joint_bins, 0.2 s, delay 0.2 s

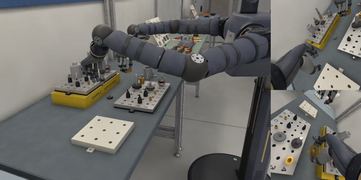R joints 88 29 -87 74 101 -58 -23, 633 -60 124, 0 -1 -100, 42 91 0, 40, tips 15 19 124, 24 74 125, 6 73 125, -10 42 56, -22 42 51. L joints 80 39 -52 56 85 -80 -33, 690 300 191, 0 0 -100, -70 71 0, 31, tips 15 -23 124, 24 -69 125, 6 -70 125, -10 -40 66, -22 -39 59. Torso joints 677. Base. Camera 425 1098 504, 13 -91 -40, -99 -12 -4

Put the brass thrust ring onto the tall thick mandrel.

132 128 121 144 114 134 155 68 128 128 128 128 128 128 128 128 128 128 128 128 128 128 128 128 128 128 128 128 128 128 83 128 128 128 128 128 128 128 128 128 128 128 128 128 128 128 128 128 128 128
